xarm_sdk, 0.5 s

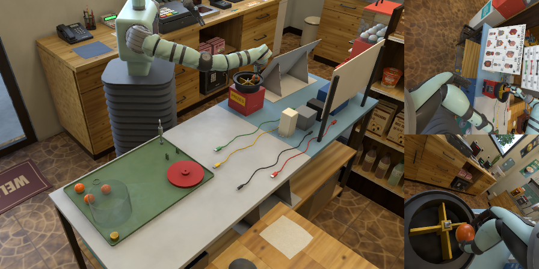R 605 -78 194, 0 0 -100, 15 99 0, 21, tips 13 16 104, 13 62 106, 5 38 53. L 299 301 374, 36 -93 -8, -39 -23 89, 81, tips 13 10 103, 18 -89 104, 3 -90 105. Base. Camera 342 -1691 1063, -1 79 -62, 100 2 1
right.set_servo_cartesian([605.4, -78.3, 194.2, 180.0, -0.2, 171.5])
right.set_gripper_position(223)
right.move_thumb(13.1, 16.5, 104.2)
right.move_index(13.1, 62.0, 105.6)
right.move_middle(5.2, 38.4, 52.5)
left.set_servo_cartesian([299.4, 300.9, 373.7, 95.2, -26.2, 18.8])
left.set_gripper_position(850)
left.move_thumb(12.7, 10.3, 103.3)
left.move_index(17.8, -89.0, 104.3)
left.move_middle(3.4, -89.5, 105.3)
base.move(0.0, 0.0, 0.0)

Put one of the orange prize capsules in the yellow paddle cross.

right.set_servo_cartesian([605.3, -78.6, 161.6, 180.4, -0.1, 171.6])
right.set_gripper_position(63)
right.move_thumb(13.9, 25.3, 102.6)
right.move_index(13.9, 52.4, 103.4)
right.move_middle(5.2, 38.4, 52.4)
left.set_servo_cartesian([299.4, 300.9, 373.7, 95.3, -26.3, 18.8])
left.move_middle(3.4, -89.4, 105.3)
